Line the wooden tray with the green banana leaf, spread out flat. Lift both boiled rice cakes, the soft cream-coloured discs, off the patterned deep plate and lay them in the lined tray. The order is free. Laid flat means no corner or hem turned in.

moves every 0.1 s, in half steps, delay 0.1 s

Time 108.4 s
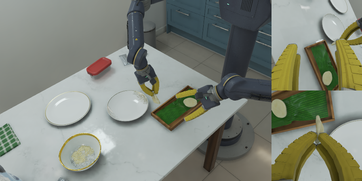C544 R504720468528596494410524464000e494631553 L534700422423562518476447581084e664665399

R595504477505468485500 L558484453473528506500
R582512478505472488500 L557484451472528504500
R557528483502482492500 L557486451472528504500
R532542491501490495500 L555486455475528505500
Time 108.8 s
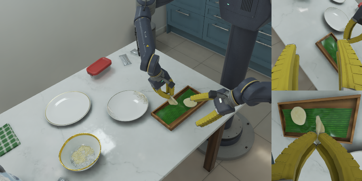C544 R523722463536593504422533446000e500633542 L546697412424562520495464593089e676656396

R509550495 L544488463480522505500
R498550492500498500500 L532492475484516505500
R485548490498500504500 L518498487
R479540487496500505500 L506500494497504499500
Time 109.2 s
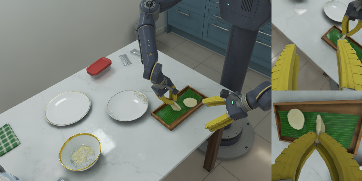C544 R525732462538592506424534444000e504640537 L555695405425562522510477597089e685650395

R478532485495500507500
R479530484493500508500
R482528485493500508500 L501500502
R484526488493500508500
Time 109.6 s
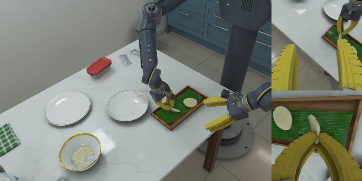C544 R520739459533594502423529443000e506645535 L555695405426563523510477597089e685650395

R488518491493500508500
R493514495495500507532
hold
hold
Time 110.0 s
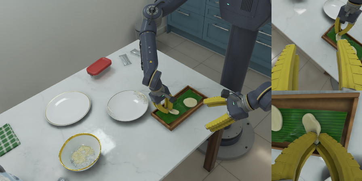C544 R518742457528596499422523442000e507647535 L555695405426563523510477597089e685650395

hold
hold
hold
hold
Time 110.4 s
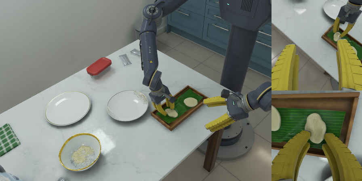C544 R518742457528596499422523442033e507647535 L555695405426563523510477597089e685650395

hold
R499498498
hold
R496494498
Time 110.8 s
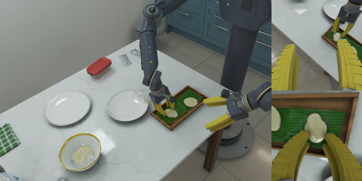C544 R518742457528596499422522442033e507647535 L555695405426563523510477597089e685650395

R496492498
R496490498
R499484498497504499500
R499474498491508501500
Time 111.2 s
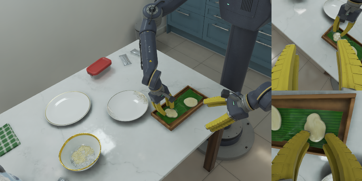C544 R518740457528596499422522442033e507646535 L555695405426563523510477597089e685650395

R497460499487512501500
R497450499482514501500
R499444498481514499500
R499444498481514499500
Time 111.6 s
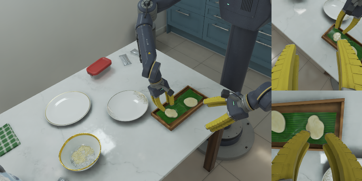C544 R517732456527595487417516447033e501642542 L555695405426563523510477597089e685650395

R501452497484512500500
R502466499488510500500
R500482500
R498494501497502499500
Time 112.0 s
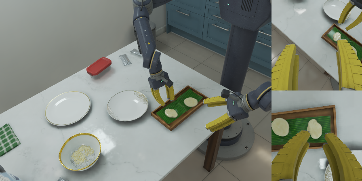C544 R517723456525594475412511453033e496637551 L555695405426563523510477597089e685650395

hold
hold
R491502501498502501495
R479502503496508500492
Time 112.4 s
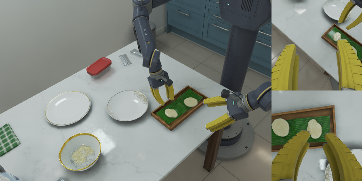C544 R517723456525593474412511453033e495637552 L555695405426563523510477597089e685650395

R460504507493514500500
R445504509489520502491
R428506511488524503500
R420508514485528502495
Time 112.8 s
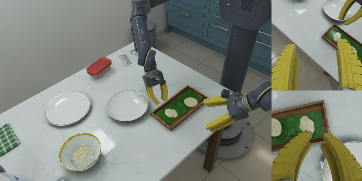C544 R508723457521592466408507462023e494639557 L555695405426563523510477597089e685650395

R414508515483530503500
R414508515483530503495
R414508515483530503500
R414508515482530501495e493518543
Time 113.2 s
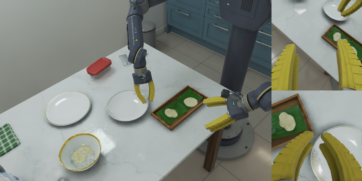C544 R491725460511588453402503482017e491643568 L555695405426563523510477597089e685650395

R414506515483530503500
R413506513483530503500
R424506512485528502500
R434506510488524503500
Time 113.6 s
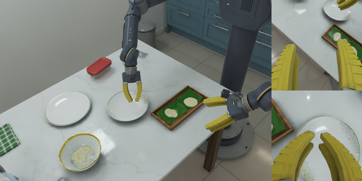C544 R473726463499582442400501502013e490646576 L555695405426563523510477597089e685650395

R454506508490516503500
R468502505492510502500
R484502505496506500500
hold
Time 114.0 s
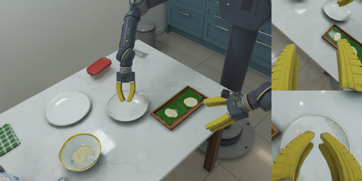C544 R464727465492578438401500513013e490650579 L555695405426563523510477597089e685650395

hold
hold
R499516498
R499534498
R500552500
